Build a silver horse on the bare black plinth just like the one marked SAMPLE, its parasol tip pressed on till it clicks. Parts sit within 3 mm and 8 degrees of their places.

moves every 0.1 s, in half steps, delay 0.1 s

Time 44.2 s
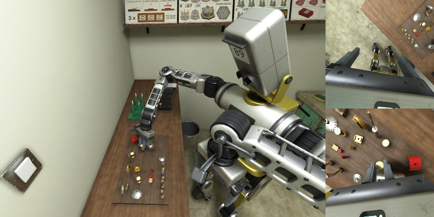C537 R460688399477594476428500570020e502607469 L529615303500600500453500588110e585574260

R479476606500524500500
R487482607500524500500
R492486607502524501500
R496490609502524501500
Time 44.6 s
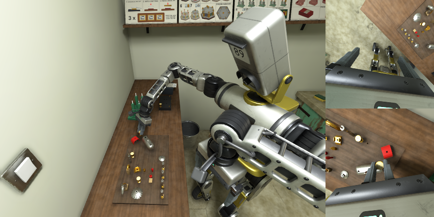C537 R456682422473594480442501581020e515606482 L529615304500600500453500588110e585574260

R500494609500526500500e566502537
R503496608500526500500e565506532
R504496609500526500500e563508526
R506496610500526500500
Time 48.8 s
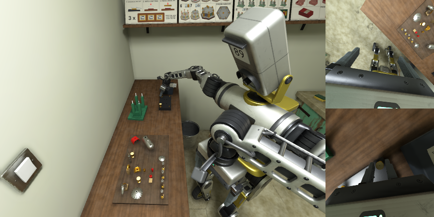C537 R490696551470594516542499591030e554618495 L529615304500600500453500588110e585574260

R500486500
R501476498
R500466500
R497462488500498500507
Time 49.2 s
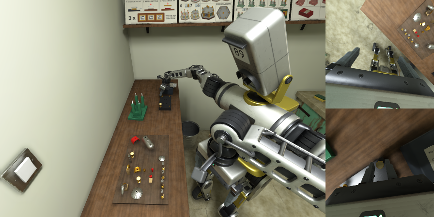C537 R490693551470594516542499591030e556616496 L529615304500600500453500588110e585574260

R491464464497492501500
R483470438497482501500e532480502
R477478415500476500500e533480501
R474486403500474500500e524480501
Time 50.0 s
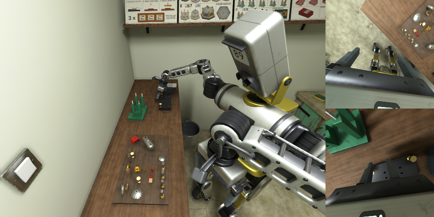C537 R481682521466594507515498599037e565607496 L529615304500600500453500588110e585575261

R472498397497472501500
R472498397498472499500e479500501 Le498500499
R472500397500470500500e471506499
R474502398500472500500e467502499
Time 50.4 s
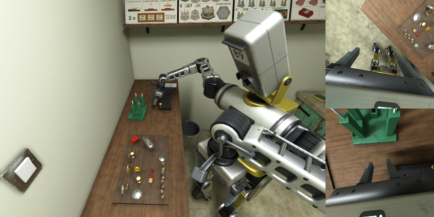C537 R475682499466594498493499600037e562605497 L529615304500600500453500588110e585575261

R474502398500472500500e461500499
R474504398498472499500
R473504400498472499500
R473504400499470502500
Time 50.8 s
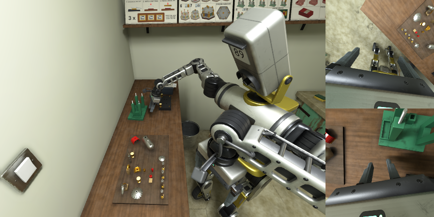C537 R469682476467594491472499596037e553605496 L529615304500600500453500588110e585575260

R474502398499470502500
R474504398498472499500
R474504398500472500500
R476506399500472500500
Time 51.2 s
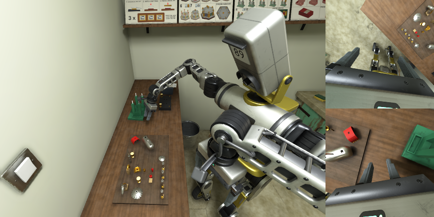C537 R463683453470594483451500587037e539605494 L529615304500600500453500588110e585575260

R475506401500472500500
R475506401500472500500
R475508401500472500500
R475510401498472499500
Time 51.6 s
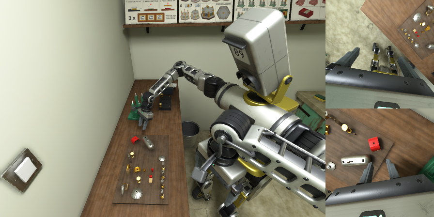C537 R457685431474594478433500575037e522606486 L529615304500600500453500588110e585575260

R473510400498472499500e427498444
R475510401499472502500
R474510403499472502500
R479514412500476500500
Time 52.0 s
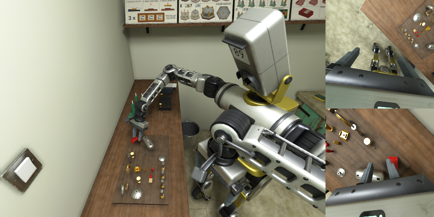C537 R451687409480594472419500558037e506606474 L529615304500600500453500588110e585575260

R482514427500480500500
R488514447500484500500
R492514467499490502500
R495510484499496502500
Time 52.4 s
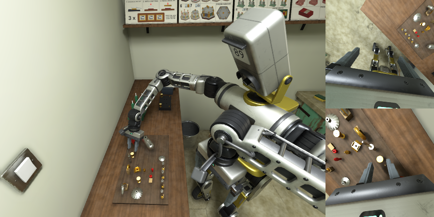C537 R447690392485594469410500544037e496609461 L529615304500600500453500588110e585575260

hold
hold
hold
hold
R499508502500500500497
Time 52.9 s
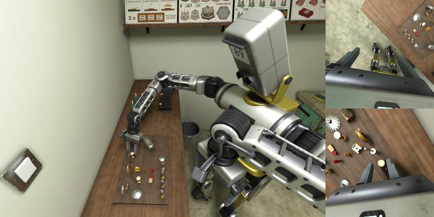C537 R446692390485594469410500543037e495609459 L529615304500600500453500588110e585575260

R497518501
R497528501
R497530501
R500526500
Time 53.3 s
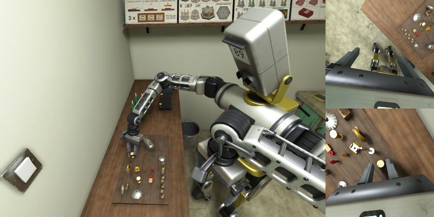C537 R446695390485594469410500543034e495611458 L529615304500600500453500588110e585575260

R500516500
R500508500
hold
hold
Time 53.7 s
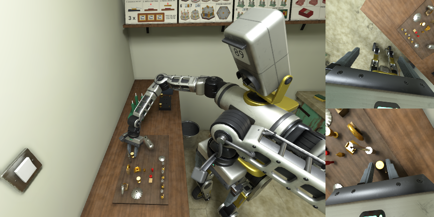C537 R446699390485594469410500543034e494613456 L529615304500600500453500588110e585575260

R500500500501500498494
hold
R500500500500500500494
hold
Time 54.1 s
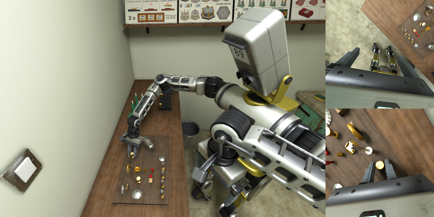C537 R446699390486594469410500543022e494613456 L529615304500600500453500588110e585575260

R500500500500502500494
hold
hold
hold
R498494499499498502494
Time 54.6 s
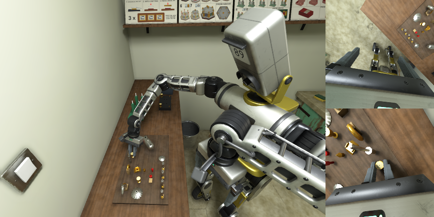C537 R446699390486594469410500543021e494613456 L529615304500600500453500588110e585575260

R498488499
R497480501
R501472503
R511456519
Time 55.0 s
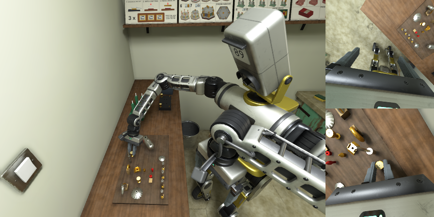C537 R446696391485594469410500543020e495612457 L529615304500600500453500588110e585575260

R519446538
R531452564
R542462583
R546472592
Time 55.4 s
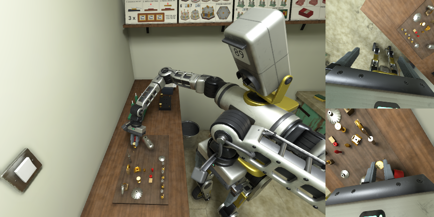C537 R451686401485594469410499543020e501608467 L529615304500600500453500588110e585575260

R547482594
R547488594
R546492596
R546494596
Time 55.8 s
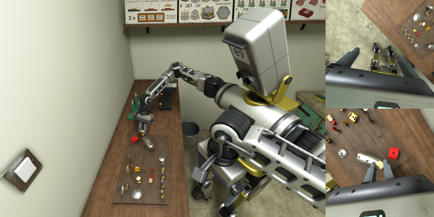C537 R462681422485594469410499543020e518606484 L529615304500600500453500588110e585575260

R549496595e589502541
R548500597e590506535 Le502496501
R546500596e587504527
R546502596e580498519
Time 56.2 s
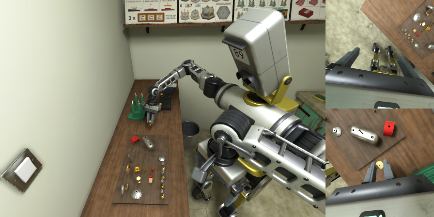C537 R472681444485594469409500543020e538606493 L529615304500600500453500588110e585575261

R546504596e576498513
R546504596e576502508
R546506596e572504504
R546508596e560504500
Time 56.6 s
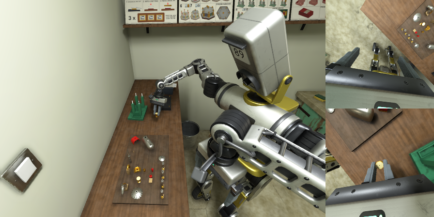C537 R483681465485594469410500543020e556606496 L529615304500600500453500588110e585574261

R546508596e550504498
R546510596e544504497
R546512596e540506495
R547514594e531508495
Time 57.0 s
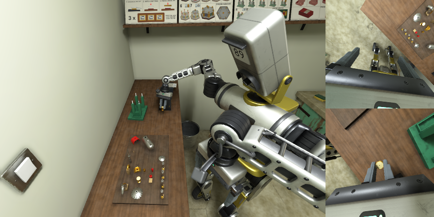C537 R494683487485594468410500543020e568607496 L529615304500600500453500588110e585575260

R545516591e520510496
R538518581e511516496
R531518564
R521518544
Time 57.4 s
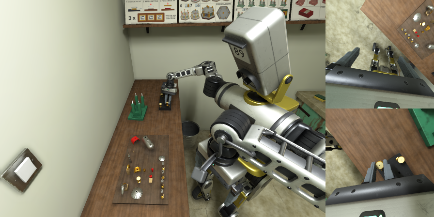C537 R503687505485594468410500543020e573610495 L529614304500600500453500588110e585574260

R511516523
R505508509
hold
hold
